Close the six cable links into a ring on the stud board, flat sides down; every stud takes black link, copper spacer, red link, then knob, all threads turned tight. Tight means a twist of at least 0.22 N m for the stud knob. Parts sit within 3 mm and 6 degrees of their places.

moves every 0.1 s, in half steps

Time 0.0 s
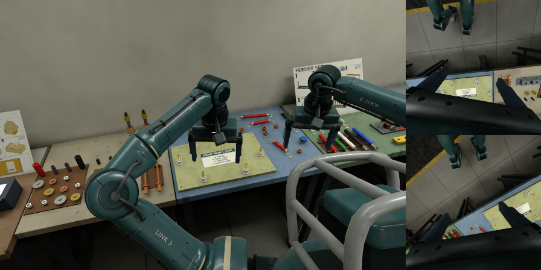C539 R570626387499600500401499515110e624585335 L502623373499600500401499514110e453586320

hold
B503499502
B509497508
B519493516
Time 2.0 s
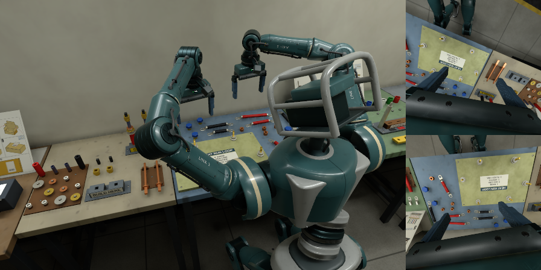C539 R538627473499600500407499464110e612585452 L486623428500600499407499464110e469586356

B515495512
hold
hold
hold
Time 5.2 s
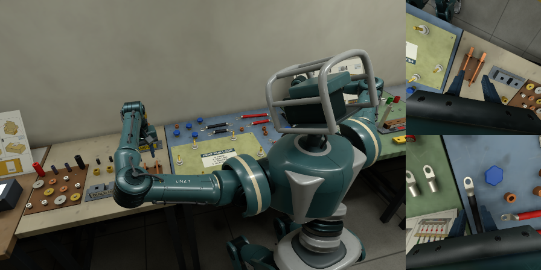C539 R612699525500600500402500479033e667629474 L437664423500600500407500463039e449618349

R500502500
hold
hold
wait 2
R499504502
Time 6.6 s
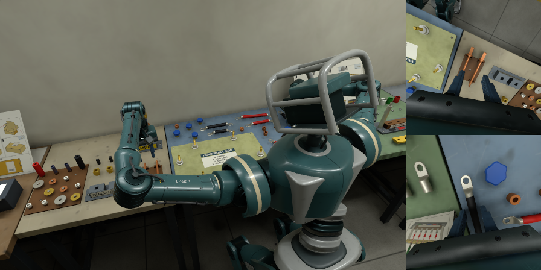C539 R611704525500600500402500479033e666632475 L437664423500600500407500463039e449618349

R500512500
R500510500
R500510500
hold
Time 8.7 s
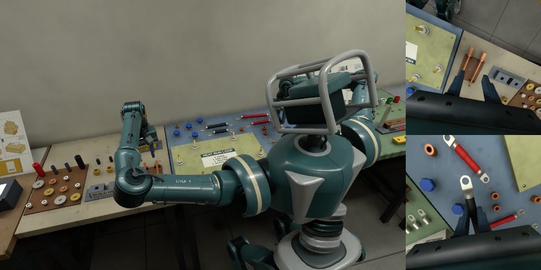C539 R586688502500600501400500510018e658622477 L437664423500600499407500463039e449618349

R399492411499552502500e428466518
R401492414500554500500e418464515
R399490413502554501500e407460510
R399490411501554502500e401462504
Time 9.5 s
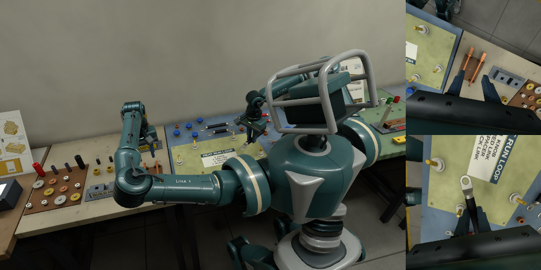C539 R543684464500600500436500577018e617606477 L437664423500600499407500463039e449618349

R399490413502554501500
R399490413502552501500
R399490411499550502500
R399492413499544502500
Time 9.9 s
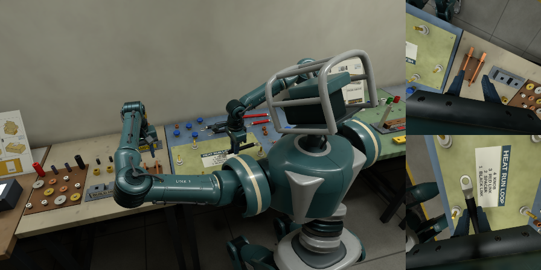C539 R522683445500600500469500595018e593603467 L437664423500600499407500463039e449618349

R402492416501534502500
R418496427502522501500e419506436
R437504446500510500500e438512448
R463514470499504502500e464516474 L500500500
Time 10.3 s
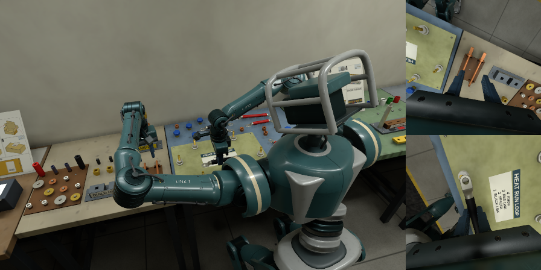C539 R506683430500600500482500598018e575604454 L437664423500600500407500463039e449618349

R483522488e482522499
R494518498e491522510
R499512502e495518511
R499506502e498512508
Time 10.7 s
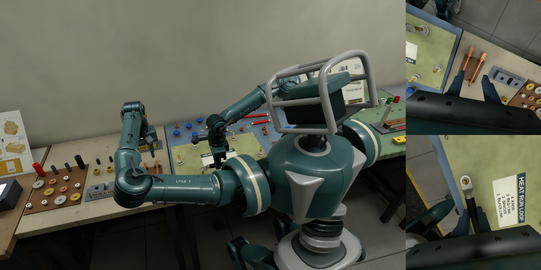C539 R505687430499600500483500599018e573609455 L436664423500600500407500463039e449618349

R500504500e499506504
R500502500e498502499
hold
hold
hold
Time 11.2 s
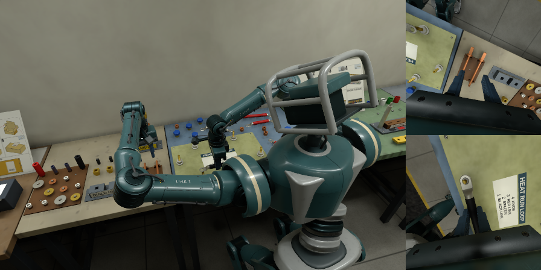C539 R505688430499600500483500599018e572609455 L437664423500600500407500463039e449618349

R503498497
R504500493
R504504493
R503508497
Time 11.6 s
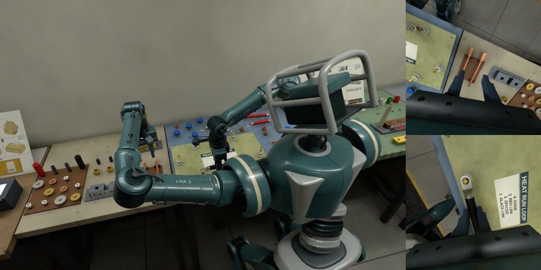C539 R505688428499600500483500599018e573609455 L437664423500600500407500463039e449618349

R502510499
R500510500
R500510500
R500512500
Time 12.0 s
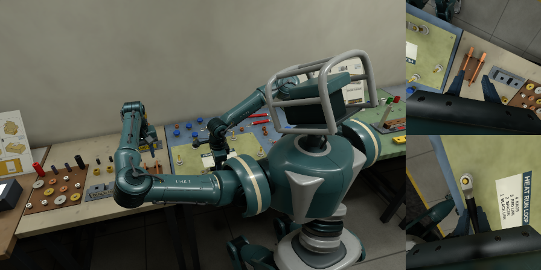C539 R505691428499600500483500599018e572610455 L436664423500600500407500463039e449618349

R500512500
R500510500
R500510500
R501510498
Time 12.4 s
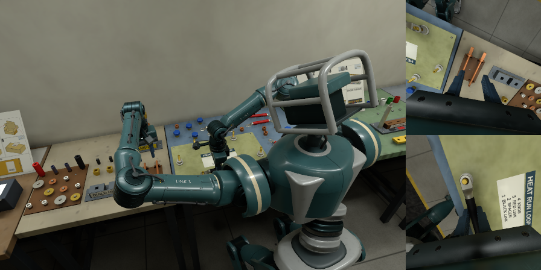C539 R505693428499600500483500599018e571611455 L437664423500600500407500463039e449618349

R501510498
R500510500
R499512502
R499510502
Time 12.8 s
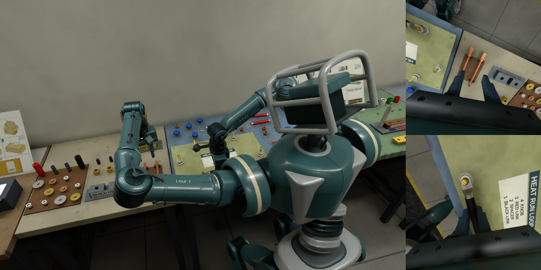C539 R505696428499600500483500598018e571613455 L437664423500600500407500463039e449618349

R500510500
R500510500
hold
hold
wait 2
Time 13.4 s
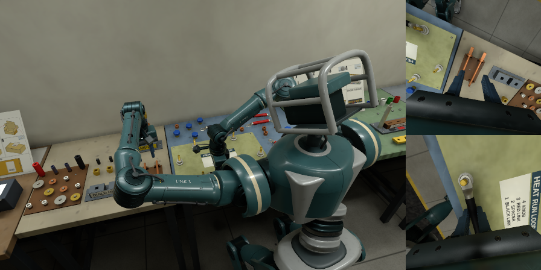C539 R505697428499600500483500598018e570613456 L437664423500600500407500463039e449618349

L497500497500498500500
L496500493
L493498489502496501500e502504488
L491498487502496499500e502504486
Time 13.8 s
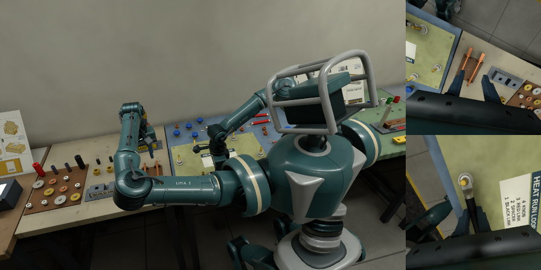C539 R505697428499600500483500598018e570613456 L435663421500600500408500461039e449619348

L491500483501494498500e503506484
L489502480501494498500e501510484
L488502478502494499500e502512480
L486502477502494499500e502516480
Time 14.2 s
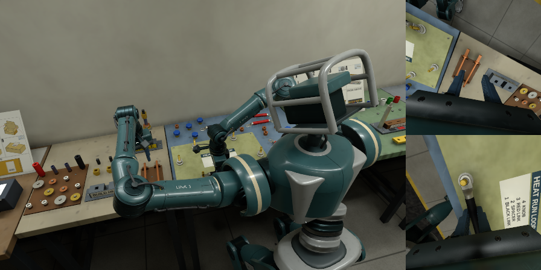C539 R505697428499600500483500599018e570613456 L433664417501600502410502457039e449621344

L489504476501494496500e502518480
L489506476501492496500e502518480
L490508476503492497500e500526479
L492510479503494497500
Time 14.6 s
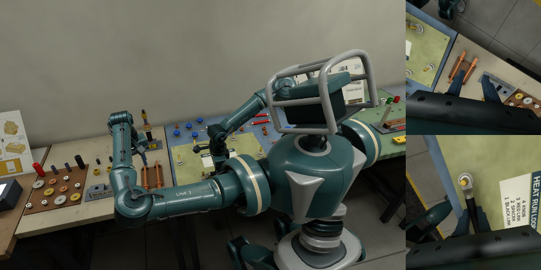C539 R505697428499600500483500599018e570613456 L431665412504600504412505453039e449626340

L495512482502496494500
L496514484502498494500e500526487
L497514489502498494500e496534493
L500516494502498494500e495534494
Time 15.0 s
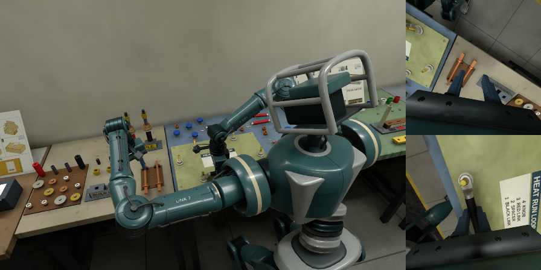C539 R505697428499600500483500598018e570613456 L430668409508600506413510451039e449632337

L503516497502500492500e494534500
L506514502502502494500e493534504
L507512506501504496500e491534508
L509510511501506496500e490530512
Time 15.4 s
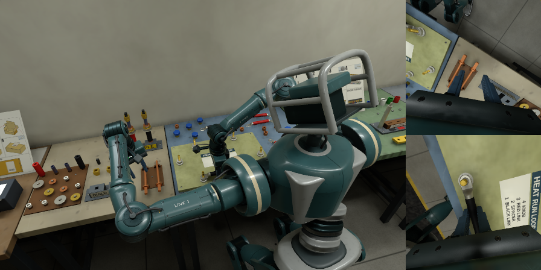C539 R505697428499600500483500599018e570613456 L431671410512599507413514453039e448639338

L511508514501506496500e489524516
L509504517501508498500e492518519
L509502519500508500500
L511500520498508499500
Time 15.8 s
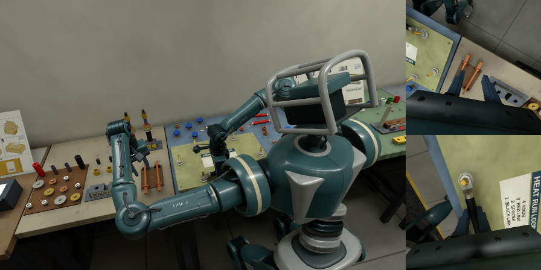C539 R505697428499600500483500598018e570613456 L433672413514599506411515458039e446643341

L511496520498508501500
L509492519499510504500e492508527
Re499498498 L509488519498510506500e494494521
L507488519498508506500e496492520
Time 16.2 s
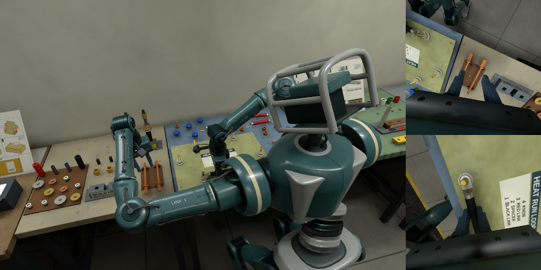C539 R505697428499600500483500599018e570613455 L435670417512599504408512463039e444645347

L507482519498508508500e495492524
Re501498498 L505480518498508508500e496488522
L504484514498506506500e496490520
L503484511498504506500e499490516
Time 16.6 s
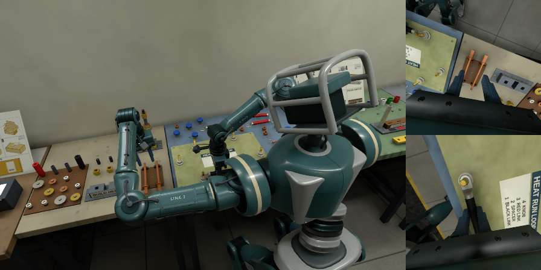C539 R505697428499600500483500599018e570613455 L436666421507600502406507468039e443643351

L502486509498504508500e498490514
L502484507498504508500e499490510
L502486507498504506500e500490508
L501488504499502504500e500490506
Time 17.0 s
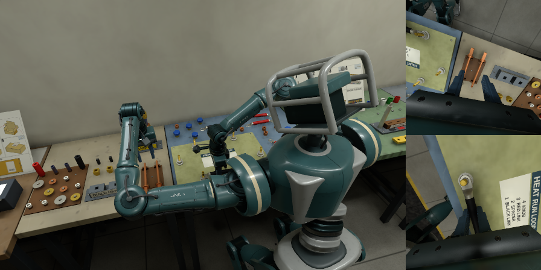C539 R505697428499600500483500599018e570613455 L437663422502600501404502471039e442640354

L499492504499502504500e500490508
L499494502
hold
L500498500
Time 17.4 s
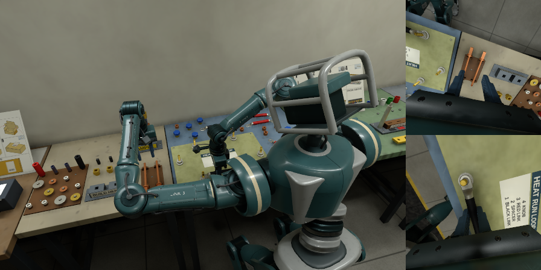C539 R505697428499600500483500598018e570613455 L436662423500600500404500471039e442639355

hold
hold
R500502500498500499515 L500500500499500502493
hold
L500500500500500500500
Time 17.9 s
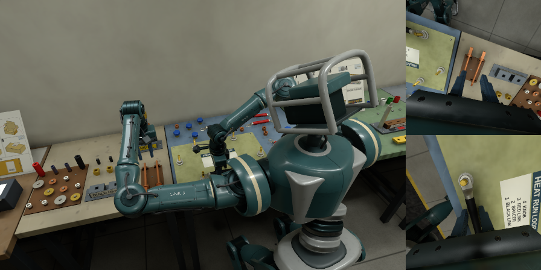C539 R505698428499600499483501598030e570613456 L437662423500600500404500471032e442639355

hold
hold
R501484502
R500462506
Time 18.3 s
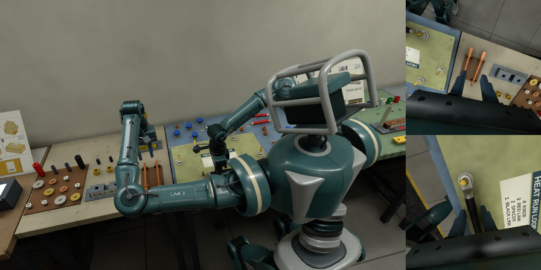C539 R505697429499600499483501599033e571613456 L436662423500600500404500471032e442639355

R513442519 L511504512
R534434531 L527512529500502500500
R564446544 L548522554500512500500
R591466552 L566528578500522500500
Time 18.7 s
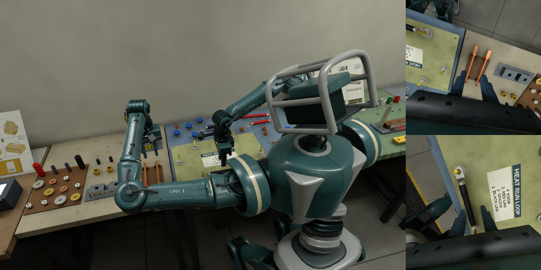C539 R512684435499600499483500599033e580606460 L442665429500600500403500474032e442638359

R607478559 L577534590499538502500
R613482561502500499500 L582536594499550502500e501486586
R613484561 L582538594500558500500e508486592
R613484561 L582536596501562498500
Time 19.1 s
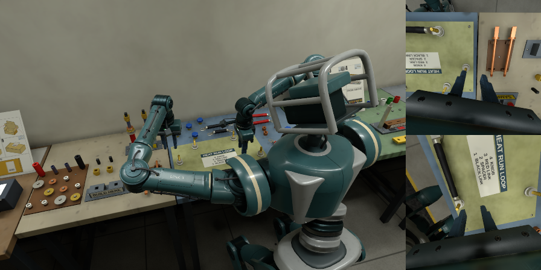C539 R536680448499600501483499598033e604600470 L459672448499600500400499508032e442636377

R613484561e627494523 L582536596500562500500
R613484561e628500513 L582536596502562501500
R614484559e630508506 L582538594502562501500
R613484561e632518498 L581538593502564501500
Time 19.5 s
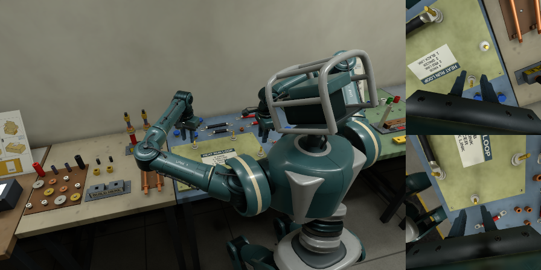C539 R559676460499600501483499598033e632600473 L477680468499600500415500552032e448636400

R613484561e631526489 L580536595502564499500
R613484561e625536479 L580536595501562498500
R613484561e619542471 L582536596500562500500
R613484561e613548465 L582538594502562501500
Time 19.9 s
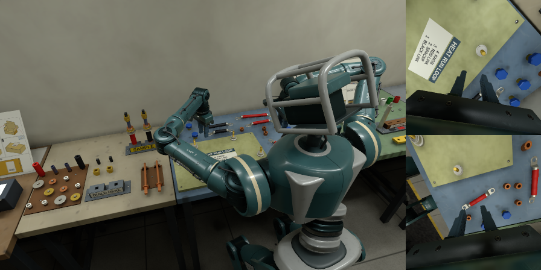C539 R583673473499600501483499599033e659608469 L495688488500600499448501585032e462639421

R611482561e601552462 L581536593502556501500
R613482561499500498500e590556458 L577536592502546501500
R614484564e578556457 L568532581502532501500
R613484563e565556459 L554526564502518501500
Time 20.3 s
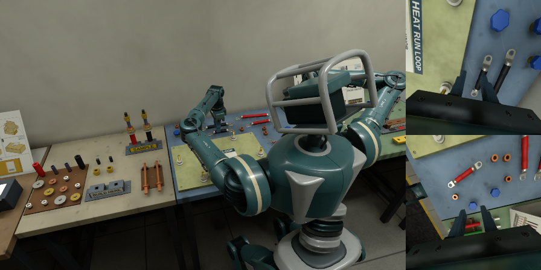C539 R607669486499600501483499598033e679620460 L511696507500600499480501598032e484642437

R611482561e553552462 L535520544502508501500
R613482561e541548468 L519518527
R611484561500500500500e531540472 L507514512
R605486559e523532478 L501512504
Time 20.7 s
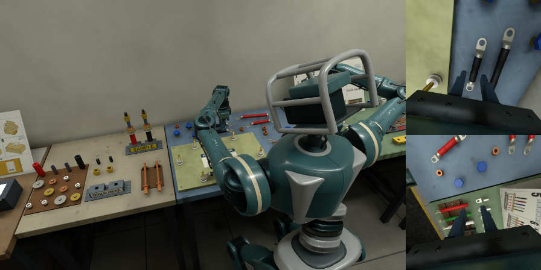C539 R631665499499600501483499598033e688630453 L517700513499600500483500599032e494644442

R587488549e512518487 L499508502
R564490536 L499506502
R537494522
R516498509
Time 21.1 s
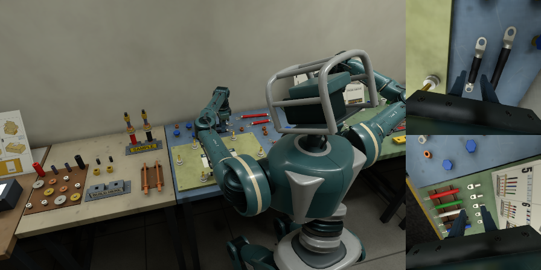C539 R645663507498600501483499598033e690633451 L517701514499600500483500599032e495645442

hold
L498500499
hold
hold
